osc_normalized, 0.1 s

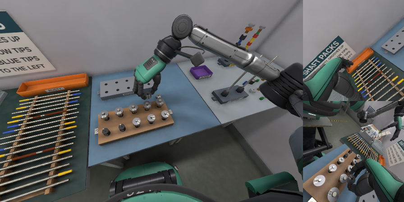R 412 -57 121, -1 0 -100, -29 96 0, 21, tips 15 27 124, 24 64 126, 6 63 125, -10 43 55, -22 42 51. L 408 386 247, 0 0 -100, -100 0 0, 96, tips 15 12 123, 21 -106 124, 4 -106 125, -13 -107 122, -28 -104 102. Camera 165 -15 419, 57 -14 -81, -18 -98 4

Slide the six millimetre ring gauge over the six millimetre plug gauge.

[-0.090, 0.109, 0.000, 0.004, 0.004, 0.000, 0.86, 0.000, 0.000, 0.000, 0.000, 0.000, 0.000, 0.000, 0.000, 0.000, 0.000, 0.000, 0.000, 0.000, 0.000, 0.000, 0.000, 0.000, 0.000, 0.000, 0.000, 0.000, -1.00, 0.000, 0.000, 0.000, 0.000, 0.000, 0.000, 0.000, 0.000, 0.000, 0.000, 0.000, 0.000, 0.000, 0.000, 0.000]
